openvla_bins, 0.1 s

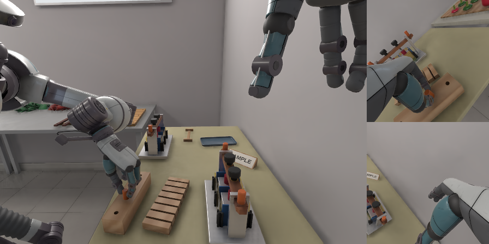R 153 -53 242, 2 95 32, 93 -14 35, 119, tips 21 -14 152, 30 130 154, 6 130 155. L -175 207 588, 2 95 33, -94 -10 34, 2, tips 21 -42 152, 24 -74 155, 9 -54 83. Base. Camera 461, -2 -95 -32

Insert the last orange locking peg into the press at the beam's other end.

128 128 128 128 128 128 255 128 128 128 128 128 128 128 128 128 128 123 126 128 128 128 0 128 128 128 128 128 128 128 128 127 128 128 128
